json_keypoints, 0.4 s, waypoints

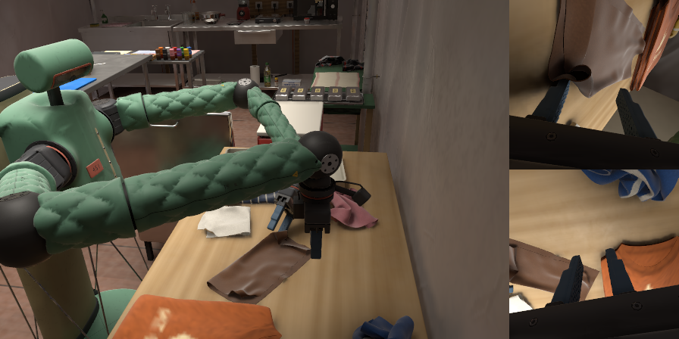R 838 -477 213, 0 0 -100, -1 -100 0, 30. L 740 -186 42, -42 -70 -58, -29 -49 82, 60. Base. Camera 799 -1165 746, -10 88 -46, 99 9 -4
{"right": {"points": [837.0, -477.2, 333.0, 837.7, -452.3, 213.0, 837.3, -502.4, 213.1]}, "left": {"points": [789.5, -101.8, 111.0, 727.8, -206.0, 74.7, 751.4, -166.6, 9.4]}, "base": [0.0, 0.0, 0.000]}

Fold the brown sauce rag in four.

{"right": {"points": [837.2, -477.0, 333.0, 837.8, -452.2, 212.9, 837.4, -502.3, 213.0]}, "left": {"points": [800.3, -108.1, 110.8, 738.7, -212.4, 74.5, 762.3, -173.0, 9.2]}}
